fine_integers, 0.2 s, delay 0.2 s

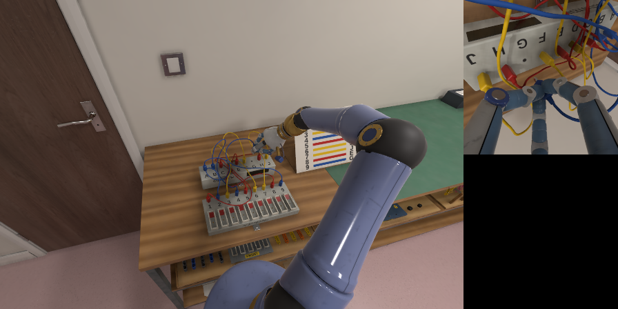R 600 -129 936, 41 46 -79, 45 65 61, 2, tips 0 -3 142, 11 3 145, -11 4 145. Base. Head -15 44. Camera 20 129 1509, 70 -19 -69, -26 -97 0
59956,-12875,93558,8493,26130,8640,187,0,-338,14171,1120,320,14548,-1113,383,14524,0,0,0,-2627,7647

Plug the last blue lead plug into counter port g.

59918,-12721,91351,8501,26104,8634,1490,0,18,14019,-2281,-579,11948,2181,-616,12024,-7,-19,-1,-2622,7649
